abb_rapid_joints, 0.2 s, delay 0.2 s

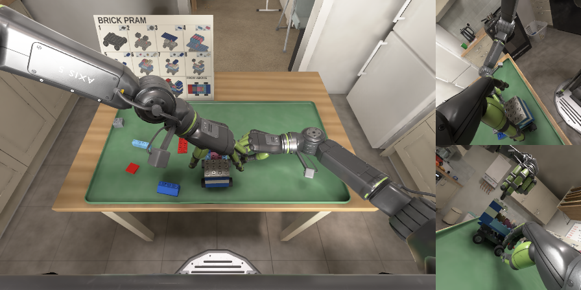R joints 32 38 -51 79 135 -60 -98, 428 -64 43, -1 70 -72, -1 72 70, 12, tips 15 33 125, 24 60 125, 6 60 125, -10 40 66, -21 39 59. L joints 121 24 -133 121 -58 16 155, 339 2 160, -1 0 -100, 0 100 0, 96, tips 16 12 123, 23 -105 124, 6 -106 125, -10 -40 66, -21 -39 59. Torso joints 457. Base. Head 0 55. Camera 95 -1 594, 57 0 -82, 0 -100 0
T_ROB_R: MoveAbsJ [32.2,37.9,-51.1,79.3,135.2,-59.8,-98.0], vmax, fine, tool0;
T_ROB_R: g_MoveTo 12.1;
T_ROB_R: Set_thumb [15.4,33.2,124.7];
T_ROB_R: Set_index [23.6,60.2,125.0];
T_ROB_R: Set_middle [6.0,60.4,125.2];
T_ROB_R: Set_ring [-10.1,40.4,66.1];
T_ROB_R: Set_little [-21.3,39.4,59.4];
T_ROB_L: MoveAbsJ [120.5,24.2,-133.3,121.2,-58.1,15.9,154.6], vmax, fine, tool0;
T_ROB_L: g_MoveTo 96.0;
T_ROB_L: Set_thumb [15.5,12.4,122.9];
T_ROB_L: Set_index [23.4,-105.2,124.5];
T_ROB_L: Set_middle [6.3,-106.2,125.0];
T_ROB_L: Set_ring [-9.6,-40.0,65.8];
T_ROB_L: Set_little [-21.3,-38.7,59.2];
Set_torso [456.5];
Set_base [0.0,0.0,0.0];
Set_head [0.0,55.1];

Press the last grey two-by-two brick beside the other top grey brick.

T_ROB_R: MoveAbsJ [27.6,43.5,-49.7,91.3,134.3,-54.8,-94.7], vmax, fine, tool0;
T_ROB_R: g_MoveTo 11.9;
T_ROB_R: Set_thumb [15.4,33.3,124.1];
T_ROB_R: Set_index [23.6,60.4,125.0];
T_ROB_R: Set_middle [6.0,60.4,125.5];
T_ROB_R: Set_ring [-10.1,40.6,65.8];
T_ROB_R: Set_little [-21.0,39.5,59.5];
T_ROB_L: MoveAbsJ [118.7,36.3,-129.0,119.2,-54.3,27.0,144.4], vmax, fine, tool0;
T_ROB_L: g_MoveTo 67.5;
T_ROB_L: Set_thumb [15.1,-8.3,124.2];
T_ROB_L: Set_index [23.3,-87.8,125.0];
T_ROB_L: Set_middle [6.3,-86.5,125.1];
T_ROB_L: Set_ring [-9.6,-40.0,65.7];
T_ROB_L: Set_little [-21.0,-38.8,59.2];
Set_base [0.0,0.1,0.0];
Set_head [0.1,55.0];
